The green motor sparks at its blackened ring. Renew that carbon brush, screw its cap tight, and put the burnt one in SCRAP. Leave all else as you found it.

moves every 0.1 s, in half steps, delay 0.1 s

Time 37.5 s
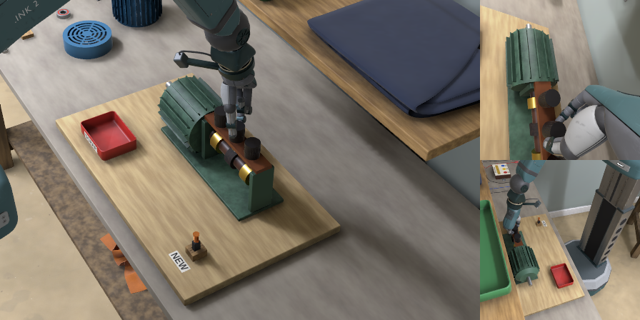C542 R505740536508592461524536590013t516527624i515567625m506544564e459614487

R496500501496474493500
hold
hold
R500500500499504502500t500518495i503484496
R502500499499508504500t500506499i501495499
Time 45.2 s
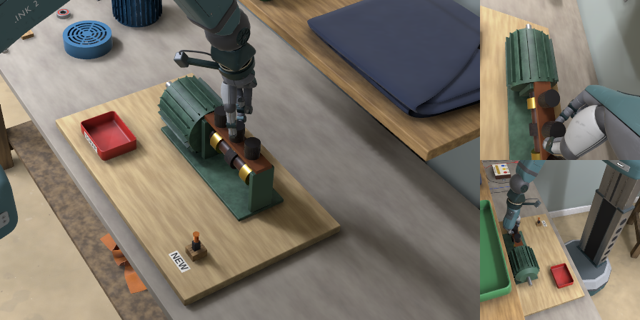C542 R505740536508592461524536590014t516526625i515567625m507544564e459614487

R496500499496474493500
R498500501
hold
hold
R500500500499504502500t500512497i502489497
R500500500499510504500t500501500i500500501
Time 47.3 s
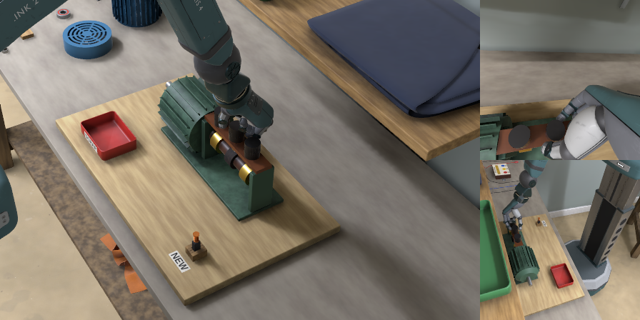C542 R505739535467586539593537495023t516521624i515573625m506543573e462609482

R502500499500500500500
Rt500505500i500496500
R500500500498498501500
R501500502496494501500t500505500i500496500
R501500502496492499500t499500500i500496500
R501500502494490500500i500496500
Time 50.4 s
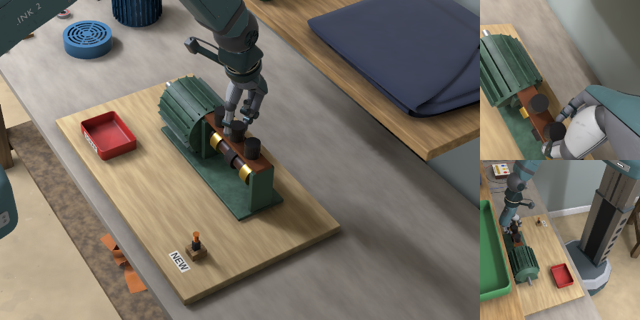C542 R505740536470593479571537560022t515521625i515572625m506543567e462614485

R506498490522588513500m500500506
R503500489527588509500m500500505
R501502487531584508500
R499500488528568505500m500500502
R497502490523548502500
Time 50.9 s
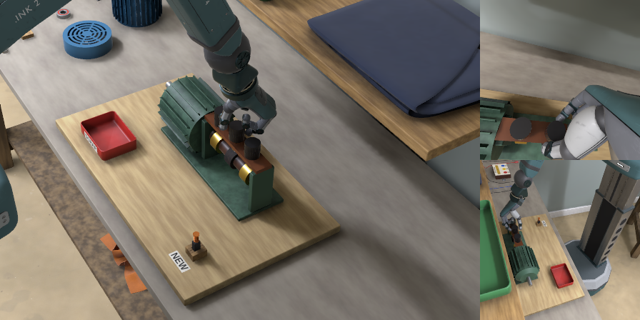C542 R505739535464588530593537503022t515521625i515572625m506544573e463610482

R499500496515524500500i500501500
hold
hold
R500502500500500500500
hold
R500500500t500506499i500496500
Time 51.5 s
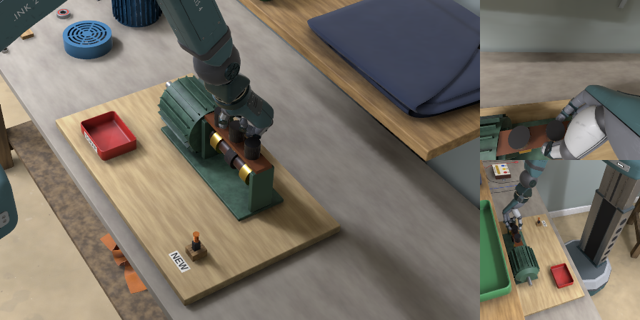C542 R505740535467586539593537495023t515521625i515573625m506543574e463609482

R500500500498496501500
R500500500496494501500t500506500
R501500502496494501500t500499500
R501500502494490500500t500507499i500493499m500500499
R501498504487478499500t501516496i502484496m500500497
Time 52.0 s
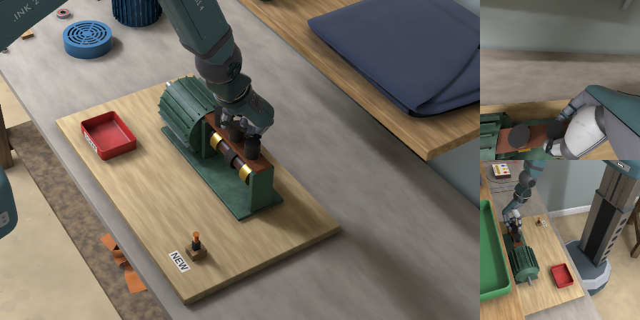C542 R505740535466587535593537498018t515524624i516570625m506543574e463609482

R502498506481464499500t501519495i502482495
R500498508476442496500t501512497i502489497m500500497
R501498510473424492500t501508498i501493499m500500497
R499498511475416490500t500508498m500500497
R495498512476412488500m500500497
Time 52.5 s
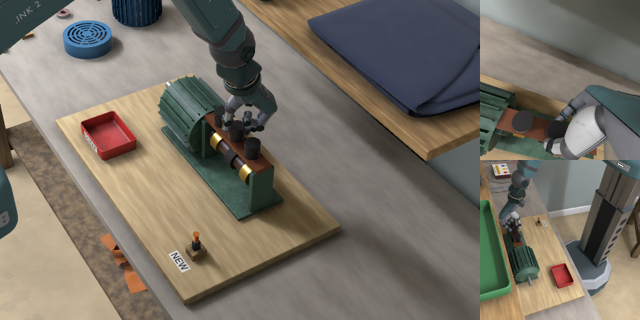C542 R506740536461592498586537537015t516526624i516568625m506543569e463613484

R492500510480412487500i501492498m500500497
R492500508483412484500
R489500507487412481500t500512497i501488497m500500497
R489500505489416480500t500513497
R490500503491432482500m500501498
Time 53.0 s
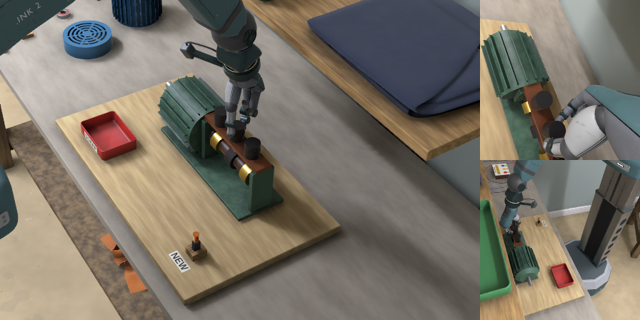C542 R505739536495592462539537585015t516526624i515568625m506544565e460614487

R492500502494450485500t500514496i502488497m500501498
R496500501498472492500t500515496i502487497
R498500501t500518495i502484496m500501499
R498500501500500500500t500520494i502482495
Rt500522493i503480494
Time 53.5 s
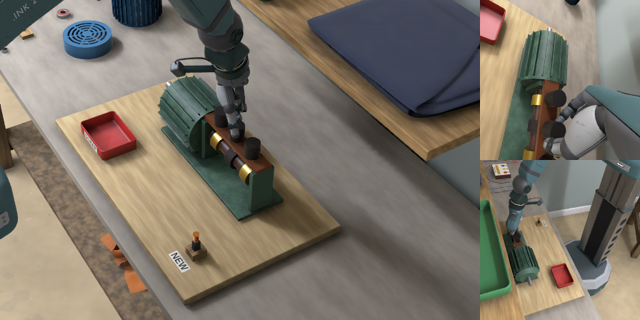C542 R505739536516591461514537592015t516526624i515567625m506545563e459613487

Rt501524492i504479493
Rt501518495i503484496
R500498500499504502500t500506499i501495499
R500498500499510504500t500499500i499501500
R504500499500524508500t500497500i499503500
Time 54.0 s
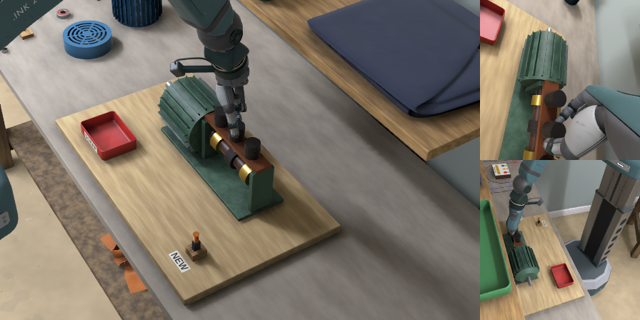C542 R505739537514591461516537592016t515525624i515568625m506545562e459613487

R506500498504540514500t501497500i500503500
R508500498506562517500
R512498497509580520500t500499500
R511498493513588519500t500499500i500501500m500499503
R508500492517590516500m500499506
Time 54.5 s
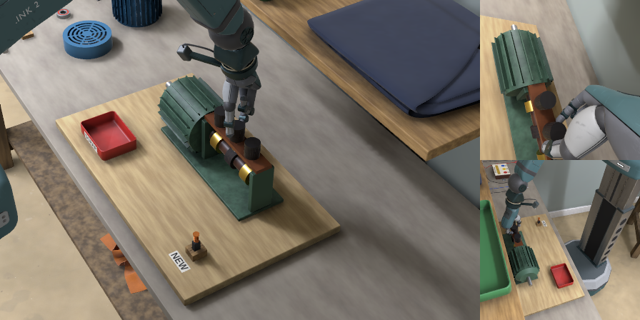C542 R505739537481593468556537574021t516522625i515571625m506545563e461615486

R506500490519590516500i500501500
R506500490522590513500m500500506
R503500489527588509500m500500502
R501502487531584508500t499499500m500500502
R499500488528568505500m500500502
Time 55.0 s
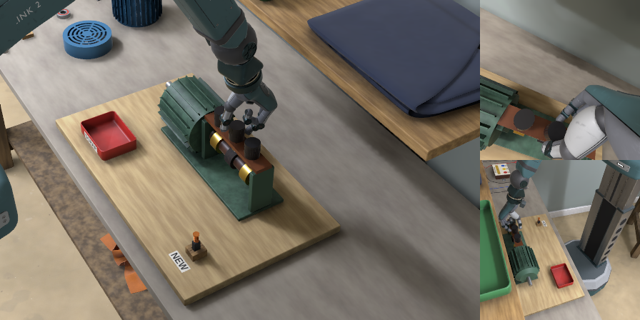C542 R506739536461591516591537517022t516521624i515572625m506544570e463610482

R498502492523546502500
R499500496515524500500m500500502
Rm500500502
Rm500500502
Rm500500502
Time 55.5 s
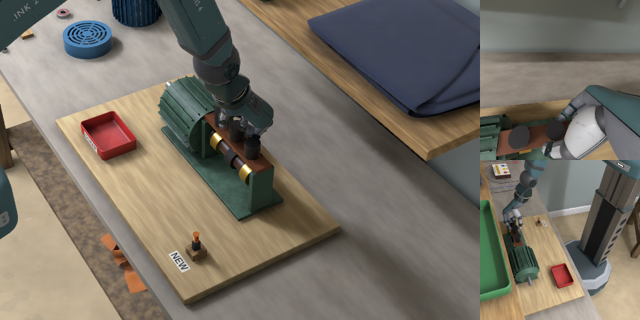C542 R505739535467586539593537495022t515521624i515572625m506544573e462609481

Rt500506500i500495500
R500500500498498501500
R501500502496494501500
R501500502496492501500t500501500i500499500
R501500502494490500500t501509498i502491498m500500499
R501500504489478499500t502518495i503482495m500500497
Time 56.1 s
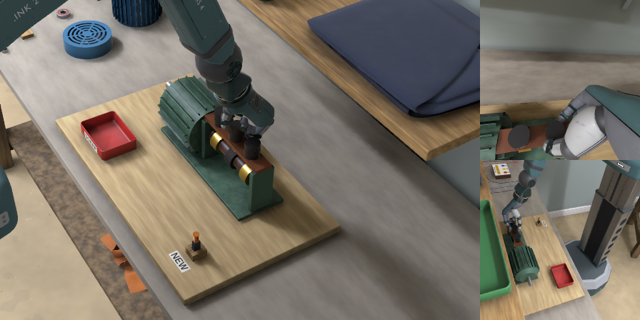C542 R505739535466587535593537498017t515524625i515570625m506544574e463609482

R502500506483464498500t502524492i503477492
R501498510476442496500i503478493m500500497
R499498513471424493500m500500497
R497498513473416491500m500500497
R495498512477412490500t503523493m500500497
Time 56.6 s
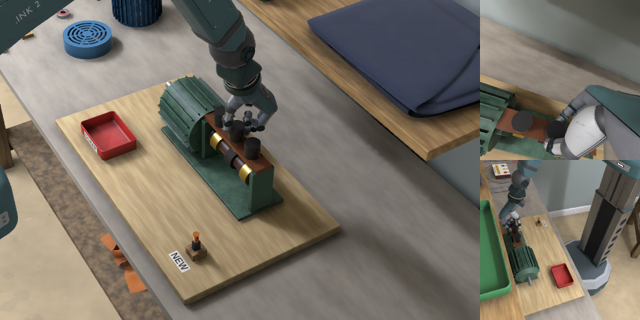C542 R506739536461592498586537537014t515526624i515567625m507544569e462613484

R492500510480412487500
R490500509483412484500m500500497
R489500507487412481500t503521493i503481494m500500497
R489500505489416480500t503523492i503478493m500500497
R490500503491432482500m500501498
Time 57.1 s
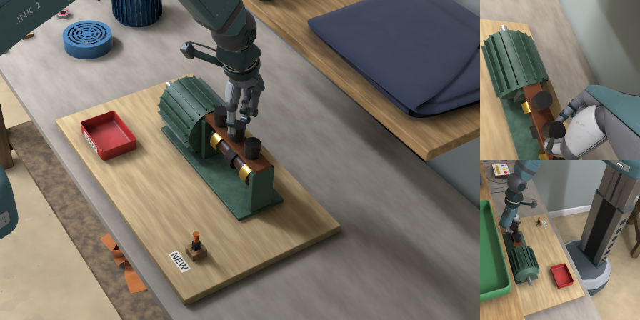C542 R505739536495593463539536585014t515526624i516567625m507544565e460614487

R492500502494450485500m500501498
R494500500496472493500
hold
R498500501
hold
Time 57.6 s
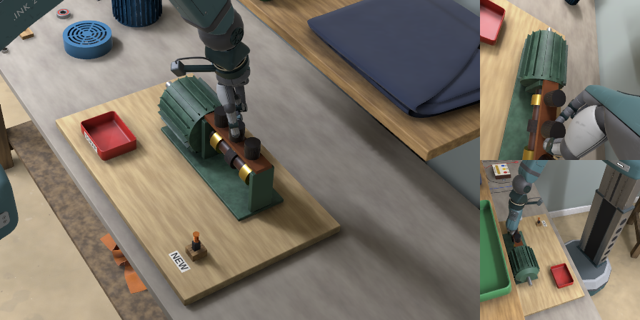C542 R505739537516591461514537592015t516526624i515567625m507545563e459613487

Rt501518495i503484496
R498500501501504502500t500506499i501495499
R500500500501510504500t500499500i500501500
R502500499502524508500t501497500i500503500
R503500497504540514500t501497500i500504500
R507498496507562519500
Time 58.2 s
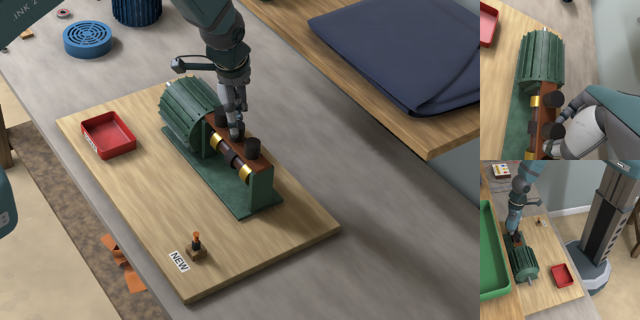C542 R505739537507592461524537590019t516522624i515569625m507545563e459614487

R511498495509580520500
R511500493513588519500m500499503
R509500494517590518500t499499500i500501500m500499506
R508500492519590516500
R505500488522590513500t499500500m500500506
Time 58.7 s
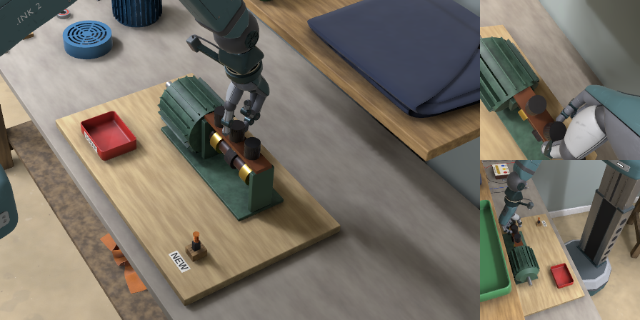C542 R505739536467593483575537554022t516521625i515572625m507544567e462614484

R501500487527588509500m500500505
R499500488531584508500m500500504
R499500490528566505500
R500502492523546502500m500500502
R501500496515526500500
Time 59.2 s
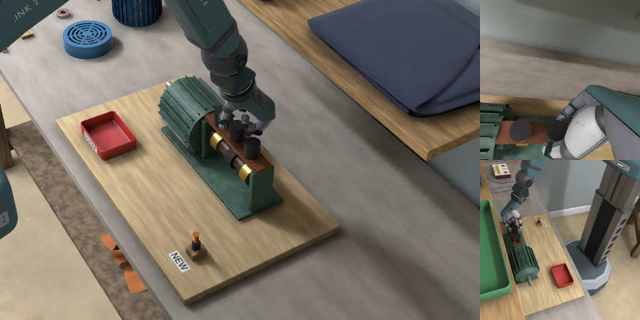C542 R505739535465588533593537500022t515521625i515572625m507543573e462609482

R499500498
hold
hold
R500500500498496501500t500506500i500496501
R501500502496494501500
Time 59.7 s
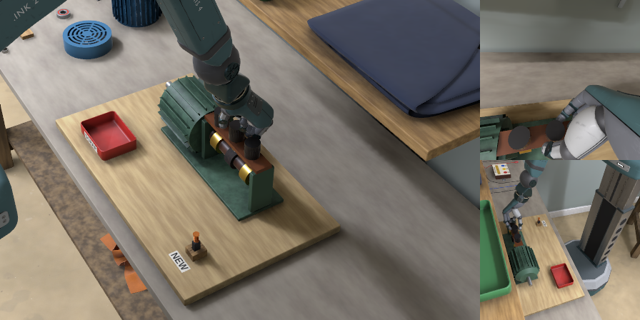C542 R505739535467586539593537495022t515521625i515572625m507543574e462609481

R501500502496492501500t500506500i500495500
R501500502494490500500t500501499
R501500504489478499500t501509497i502489497m500500499
R502500506481464499500t502518495i503481495m500500497
R500498508474442496500t502524493i504476492
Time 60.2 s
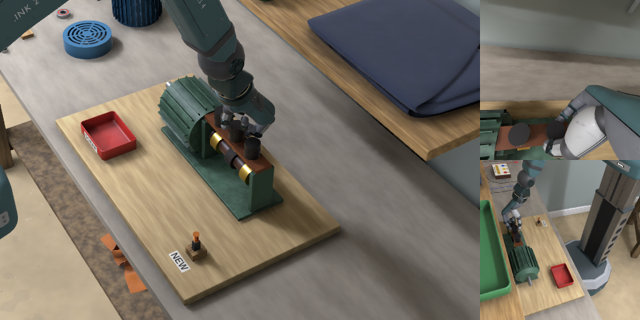C542 R506739535463589527593537506015t515525624i515568625m507543574e463610482

R499498511473424492500m500500497
R497498511475416490500m500500497
R495498512477414490500m500500497
R492498510480412487500m500500497
R492498508483412484500
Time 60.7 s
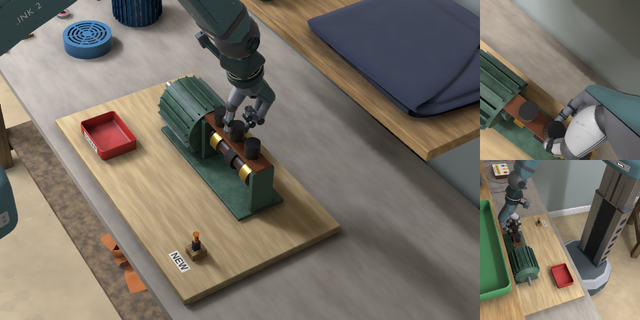C542 R506739536469593479571537559014t515526624i516567625m507544569e462614485

R489500507487412481500m500500497
R489500505489414480500
R490500503491430482500m500500497
R494500500494450485500
R496500499496474493500
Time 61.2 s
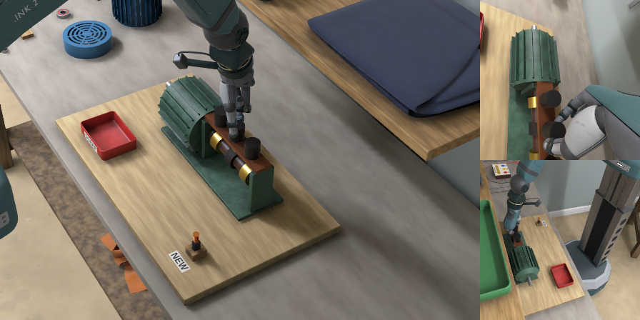C542 R505739537511591461520537591014t515526624i516567625m507544565e459613487

R498500499498492499500t502524492i502479493m500501499
hold
hold
R502498499499504502500t501512497i502489497
R502498499499510504500t500499500i501500500m500499500
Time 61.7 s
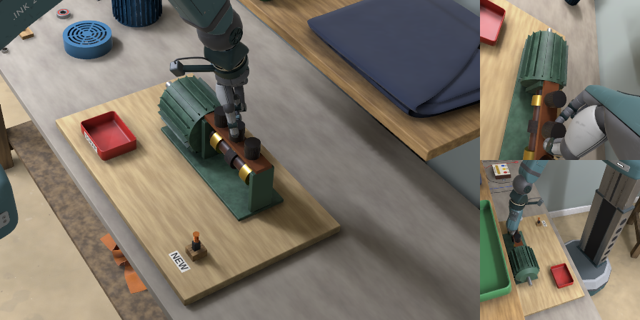C542 R505739537515591461514537592015t515526624i515567625m507544563e458613487

R504498499502524508500t500498500i501502500
R506498498503540512500t500496500i500504500
R510500497506562517500i500503500
R511500495509580520500
R511500493513588519500m500500504
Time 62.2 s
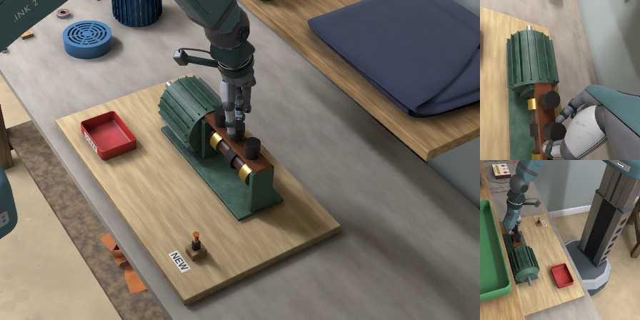C542 R505739537490593463544537582021t515521624i515571625m507544563e461615486

R509498494517590516500i500501500m500500506
R506498490519590516500m500499507
R505500488522590513500i500501500m499500506
R503502489527588509500m499500505
R501502487531584508500
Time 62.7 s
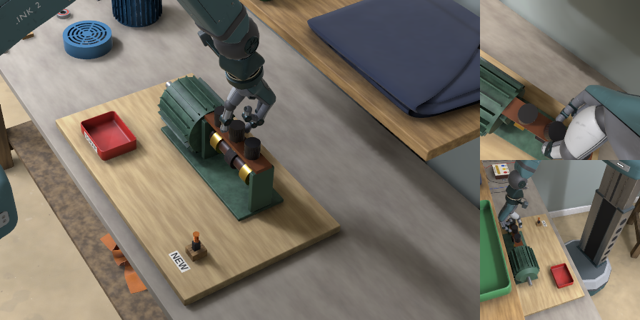C542 R505739536460592504588537530022t515521624i515572625m506543572e463611483

R499500488528568505500
R497500490523546502500
R499500496515524500500
hold
hold
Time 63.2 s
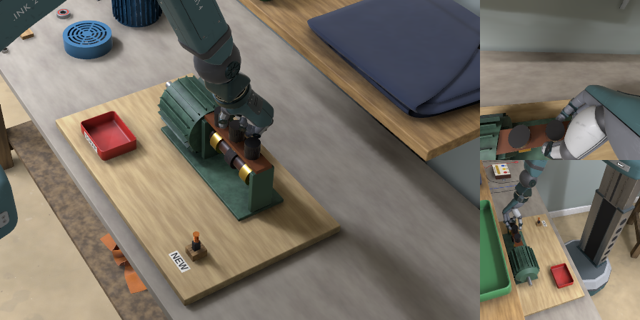C542 R505739535467586539593537495022t515521624i515572625m506543574e462609481

R500500500498496501500t500505500i500496500
R500500500496494501500
R502500501496494501500t500505500
R501500502494490500500t500505500i500501500
R501500504487478499500t501508498i501493498m500501500
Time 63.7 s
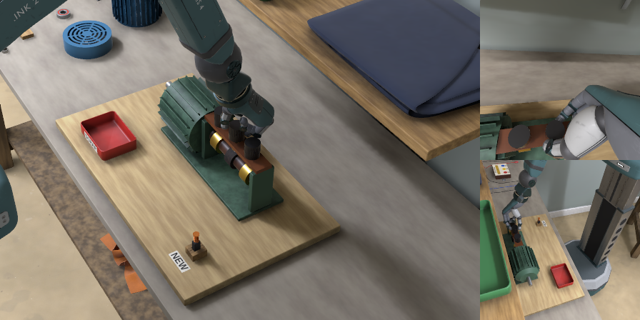C542 R505739535466587535593537498017t515525625i516570625m506543574e463609482

R502498506481462499500t501516496i502484496m500500497
R503498510476442496500t502522493i503477493
R501498512473424492500m500500497
R499498513475414490500t502523493m500500497
R495498512476410488500m500500497
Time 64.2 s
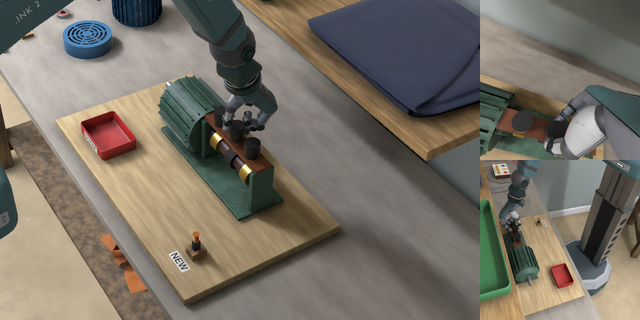C542 R506739536461592498585537537014t515527624i516567625m506543570e462613484

R492500510480410487500m500500497
R490500509483410484500
R489500507487410481500m501500497
R489500505488416478500
R490500503491430482500t503523492i502480494m500500497
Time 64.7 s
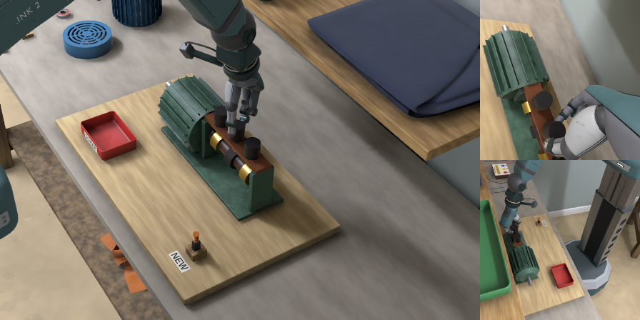C542 R505739536496593462538536585014t515526624i516567625m506543566e460614487

R492500500494450485500
R496500499496474493500
R498500501498492499500m500501499
hold
R500500500500500500500
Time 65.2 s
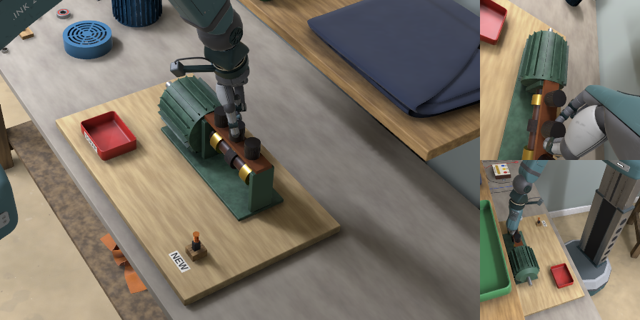C542 R505739536517591461513537592014t516526624i515567625m506544563e458613487

hold
hold
R500500500499504502500t501518495i502485496m500501500
R500500500499510504500t500506499i501495499m500501500
R502498499500524508500t500499500i500501500m500499500
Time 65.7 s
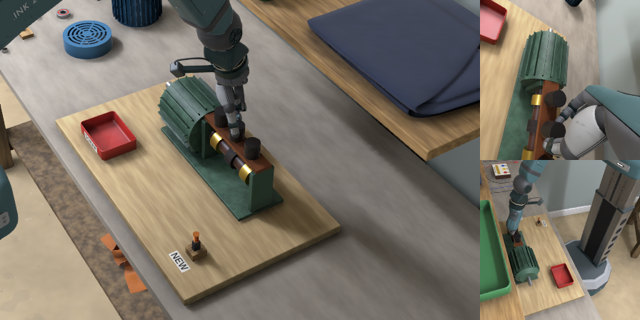C542 R505739537516591461514537592015t516526624i515567625m506545563e458613487

R506498498504540514500t500497500i500503500m500499500
R508500498507564519500t501497500i500504500
R511500495510582522500
R513500493514590521500t500498500i500501500m500500502
R508500492515592519500m500500506
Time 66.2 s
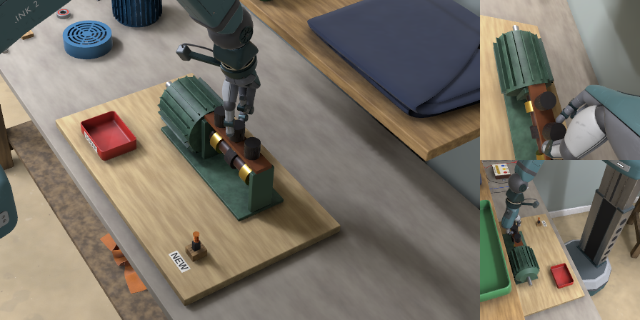C542 R505739536482593468555537575021t516522625i515571625m506544563e461615486

R506498490519592516500i500501501m500500507
R506498490522590513500m500500506
R503500489527588509500i500501500m500500505
R501502487531584508500m500500502
R499502488530568505500m500500502
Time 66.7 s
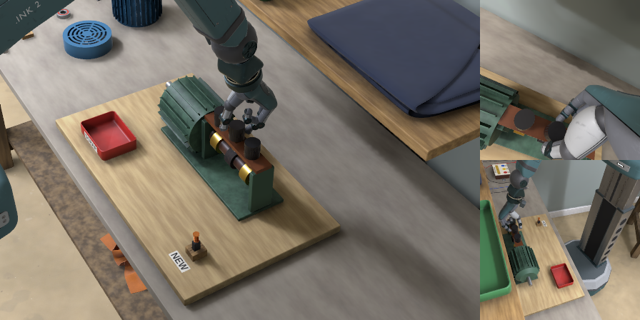C542 R505739536461591515591537518022t515521625i515572625m506544572e463610482

R497502490523548502500m500500502
R499500496515526500500
hold
hold
R500500500498496501500t500506500i500496500
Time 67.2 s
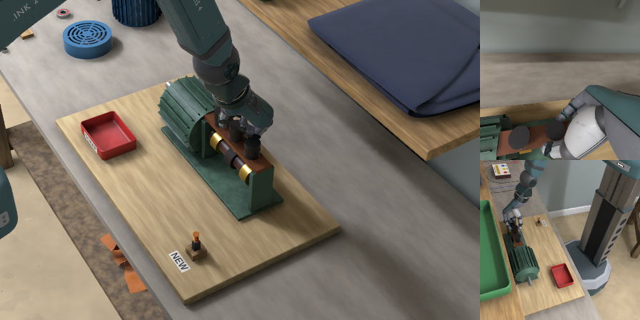C542 R505739535468586540593537495022t515521625i515573625m506543574e462609481

R500500500496494501500
R501500502494492502500i500496500
R501500502494490500500t500501500i500499500
R501498504489478499500t500509498i501492499m500500499
R502498506481462499500t501518495i502483496m500500497
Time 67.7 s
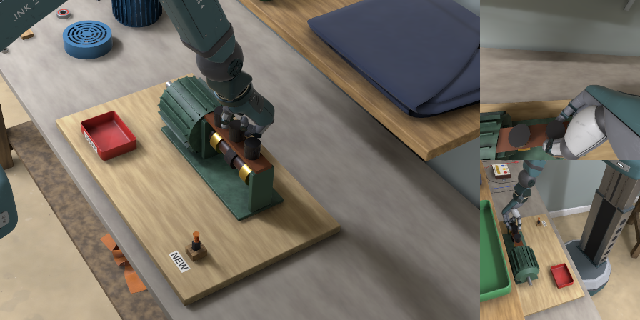C542 R505739535465588533593537501017t516525625i515570625m506543574e463609482

R503500510474442496500t502523492i503478493
R501498512471424493500m500500497
R499498511475414490500t501524492i503478493m500500497
R495498512478412487500m500500497
R492498510480412487500m500500497
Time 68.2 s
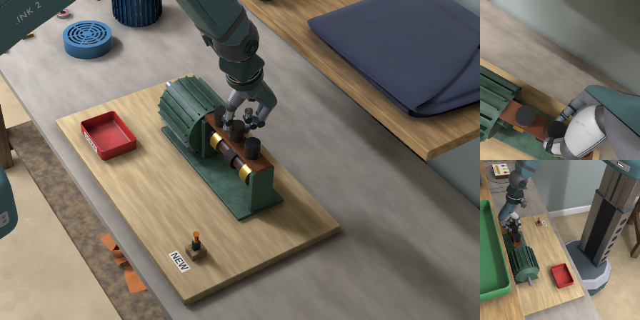C542 R506739536465593487579537549014t516526624i515567625m507544569e462614484

R492500508483410484500m500500497
R489500507487410481500
R489500505488414478500m500500497
R490500503491430482500
R494500500494450485500
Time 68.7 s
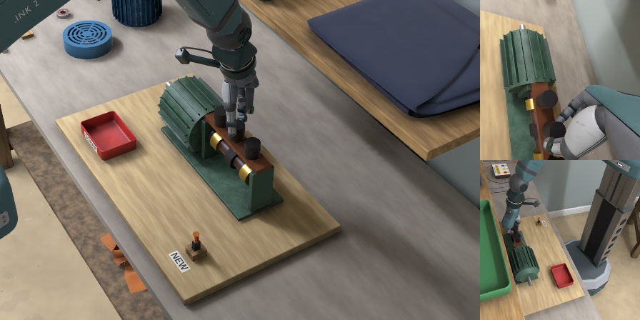C542 R505739536505592461526536589014t516526624i515567625m507544565e459613487

R496500499496474493500m500501498
R498500501498492499500
hold
hold
R500498500499504502500t500512497i502489497
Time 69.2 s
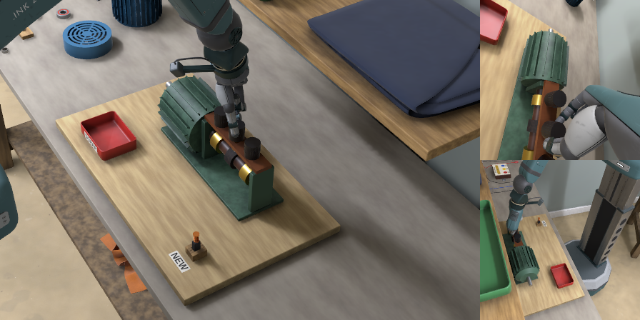C542 R505739536517591461513537592014t516526624i515567625m507545563e458612487

R502498499499510504500t500501500i500500501
R504500499502524508500t500498500i500502500
R506500498504542514500t500496500i500504500
R510500497507564519500
R511500495510582522500
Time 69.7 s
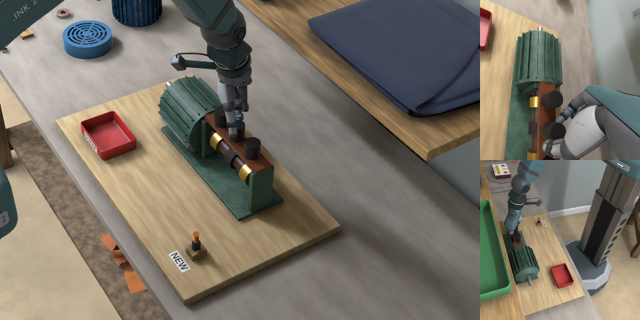C542 R505739537501592461531537587020t516522625i515570625m507545563e460614487

R511498493514590521500m500499503
R509498494517592518500m500499507
R506500490519592516500i500501500m500498507
R505500488522592513500m500500506
R503500487527590509500m500500505
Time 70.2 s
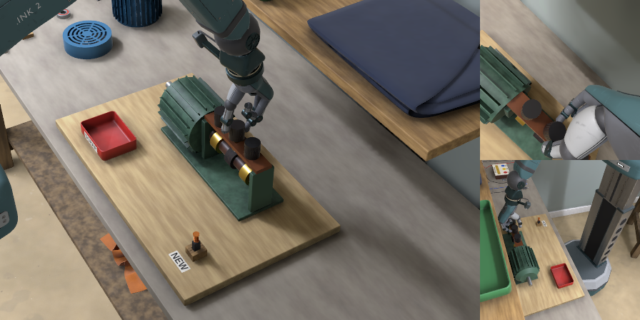C542 R505739536462592493583537542021t516521624i515572625m507543569e462612483

R501502487533586508500t499500500
R499502490530570505500
R498502492525548502500m499501501
R499500496515524500500
hold
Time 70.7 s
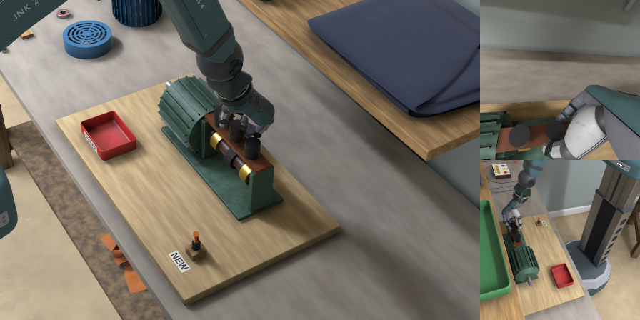C542 R505739535468586540593537494022t515521624i515573625m506543573e462608481

R499500498m500500501
R499500498500500500500
hold
R500500500t500505500i500496500
R500500500498498501500
R501500502496494501500t500505500i500496500
R501500502496492499500t501500500i500496500
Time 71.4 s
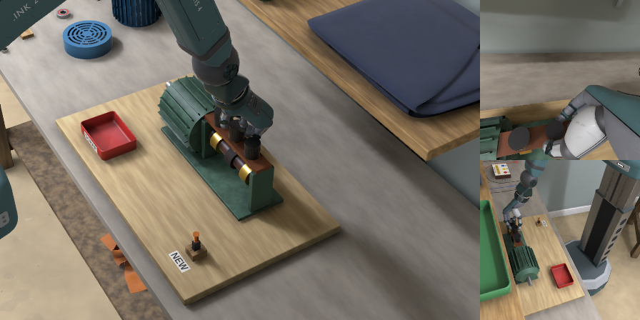C542 R505739535468586540592538494017t515524625i515570625m506543574e462608481

R501500502494490500500t501505499i501496499
R501500504487478499500t501514496i502488497m500500497
R502498506481462499500t501522493i503480494
R503498510474442496500t502523493i503479494m500500497
R502498514471422493500t502523493i503479493m500500497
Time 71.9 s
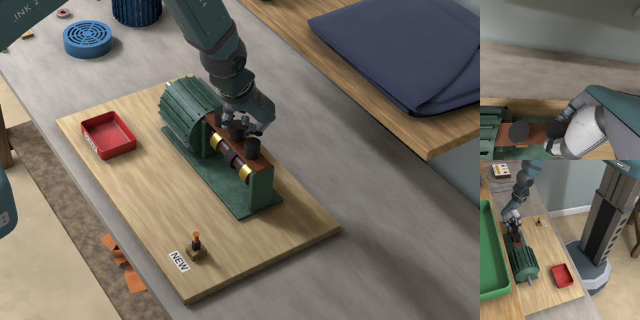C542 R505739535461590521592537512014t515527624i516568625m506543572e463611482

R497498513473412491500m500500497
R495498512476410488500t502521494i502482495m500500497
R492500510480410487500t502519495i501484496m500500497
R490500509483410484500m500500497
R489500507487410481500t502518495m500500497
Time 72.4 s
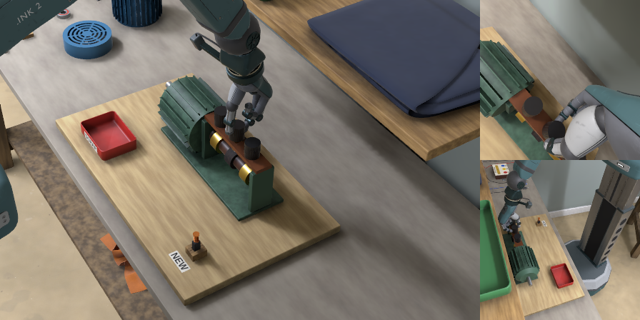C542 R505739536477593471561537570014t515527624i515568625m506543567e461614486

R489500505488414478500t502519494i503482494m500500497
R490500503491428482500t502522493i503480494m500501498
R492500502494448485500i504479493m500501498
R494500502497472490500t502523492m500501499
hold
